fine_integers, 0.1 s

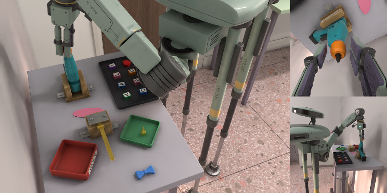R 561 -187 1211, 8 -14 -99, 86 52 0, 42. Base. Camera 955 467 1696, -55 -47 -69, -66 75 1
56117,-18745,121098,14734,26078,-1226,4196,0,0,0

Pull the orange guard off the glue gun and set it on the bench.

56114,-18750,121100,14727,26080,-1232,287,-3,9,0
